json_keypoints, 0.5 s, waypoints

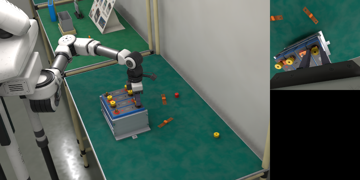R 624 162 158, -1 0 -100, 11 -99 0, 30. Base. Camera 643 -1204 1160, -2 82 -57, 100 -4 -8
{"arm": {"points": [625.1, 162.3, 277.7, 621.7, 187.1, 157.7, 627.2, 137.0, 157.8]}, "base": [0.0, 0.0, 0.000]}

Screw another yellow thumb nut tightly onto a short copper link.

{"arm": {"points": [624.6, 163.3, 277.3, 600.5, 171.2, 157.4, 647.6, 153.2, 157.3]}}
